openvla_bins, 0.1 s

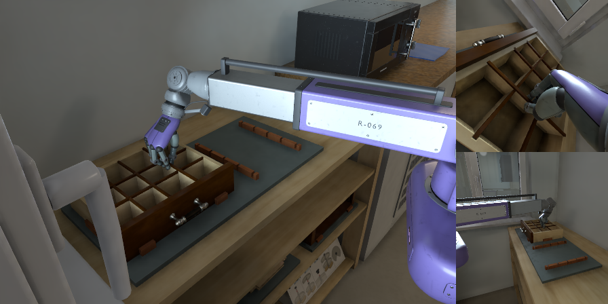R -164 32 1002, 5 78 63, -61 52 -60, 1, tips 16 40 123, 21 57 122, 4 55 121, -9 32 78, -19 33 70. Base. Camera 646, -3 -85 -53

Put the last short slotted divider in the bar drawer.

128 129 128 128 128 128 1 128 128 128 128 128 128 128 128 128 128 128 128 128 128 128 128 128 128
